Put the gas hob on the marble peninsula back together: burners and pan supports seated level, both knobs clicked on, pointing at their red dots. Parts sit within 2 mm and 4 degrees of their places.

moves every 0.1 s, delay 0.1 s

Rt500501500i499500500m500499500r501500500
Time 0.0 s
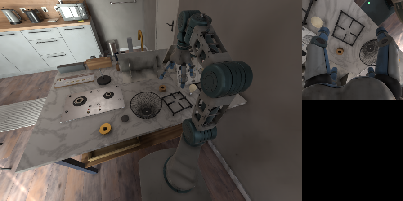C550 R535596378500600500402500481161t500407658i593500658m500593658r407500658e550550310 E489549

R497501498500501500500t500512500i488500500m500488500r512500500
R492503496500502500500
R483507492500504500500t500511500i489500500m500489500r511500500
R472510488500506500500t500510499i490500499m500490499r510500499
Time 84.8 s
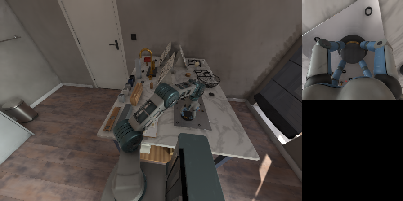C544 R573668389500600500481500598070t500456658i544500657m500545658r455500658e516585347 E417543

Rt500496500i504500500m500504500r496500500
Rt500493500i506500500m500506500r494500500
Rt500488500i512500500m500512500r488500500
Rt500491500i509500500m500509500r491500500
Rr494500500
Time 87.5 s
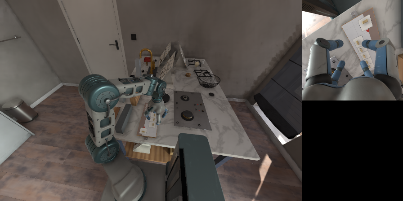C544 R500645359501600501483499599079t500451658i549500657m500549657r451500657e452554310 E417543

R441500476
R441500476
R441500476499501500500
R442500476
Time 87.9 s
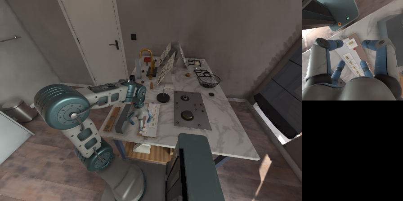C544 R477645350501600500484500599079t500451658i549500657m500549657r451500657e440552297 E417543

R441500476
R441500476
R442500476500501501500
R442500476
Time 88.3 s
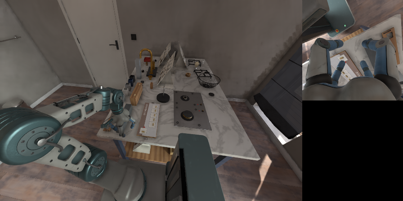C544 R452645339501600500485500599079t500451658i549500657m500549657r451500657e431552278 E417543

R441500476
R441500477
R442500477499500501500
R444500477
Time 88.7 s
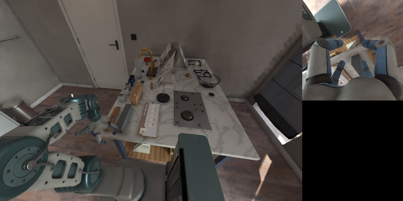C544 R423645327501600500486500599079t500451658i549500657m500549657r451500657e433553261 E417543

R448500479
R454500482500501501500
R463500486
R471500490
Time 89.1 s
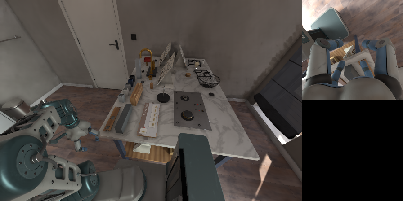C544 R405645319501600500487500599079t500451658i549500657m500549657r451500657e435552260 E417543

R481500494
R488499497
R495500498
hold
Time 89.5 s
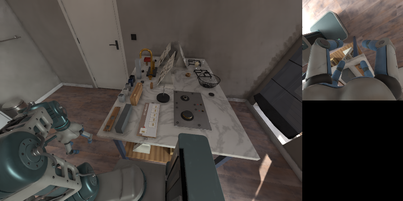C544 R398645317501600500487500599079t500451658i549500657m500549657r451500657e434552261 E417543

hold
hold
B502500500
B509500499
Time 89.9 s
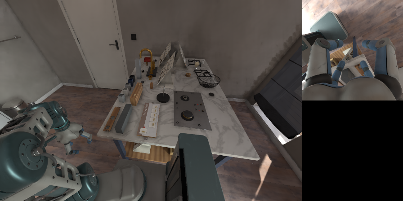C544 R398645316500600500487500599079t500451658i549500657m500549657r451500657e434552261 E417543

B518500499
B528500498
B536500497
B544500496
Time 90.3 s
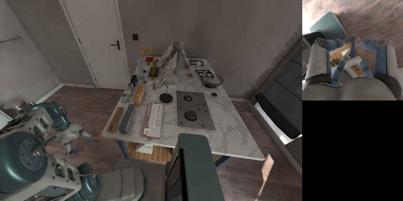C544 R398645317500600500487500599079t500451658i549500657m500549657r451500657e434552261 E417543

B551500495
B557500495
B561500495
B564500495
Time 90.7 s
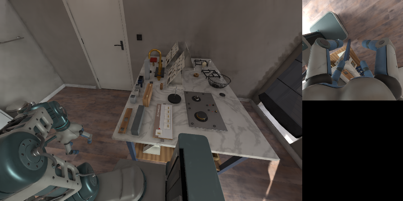C544 R398645317500600500487500599079t500451658i549500657m500549657r451500657e438552261 E417543

B566499495
B566499495
B565500497
B563500498
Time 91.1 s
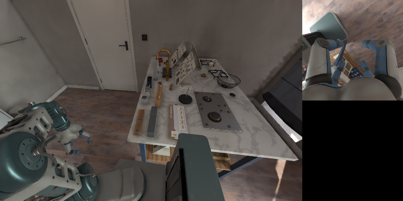C544 R398645317500600500487500599079t500451658i549500657m500549657r451500657e438552261 E417543

B560500496
B554500495
B548500496
R501499500 B541500497
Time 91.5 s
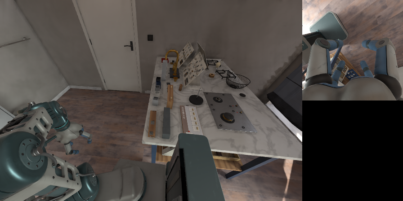C544 R398645317501600500487500599079t500451658i549500657m500549657r451500657e437552261 E417543

B532500498
B523500498
R502499500500500501500 B514500499
hold
